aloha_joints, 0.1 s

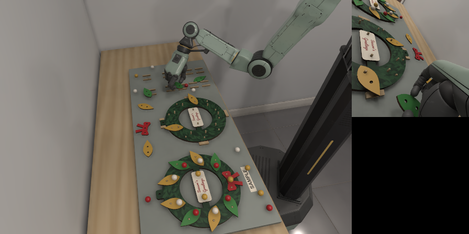R joints 8 17 96 37 -99 -71, 594 52 923, 7 -1 -100, 32 95 1, 18, tips 23 30 129, 23 81 131, 8 53 79, -14 50 69. Torso joints 722. Base. Camera 310 901 1636, 23 -65 -72, -95 -30 -3
[0.140, 0.288, 1.674, 0.638, -1.720, -1.237, 0.15, 0.023, 0.030, 0.129, 0.023, 0.081, 0.131, 0.008, 0.053, 0.079, -0.014, 0.050, 0.069, 0.722, 0.000, 0.000, 0.000]

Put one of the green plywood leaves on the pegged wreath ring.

[0.071, 0.286, 1.665, 0.685, -1.767, -1.259, 0.02, 0.023, 0.033, 0.128, 0.024, 0.076, 0.129, 0.008, 0.052, 0.079, -0.014, 0.050, 0.069, 0.722, 0.000, 0.000, 0.000]
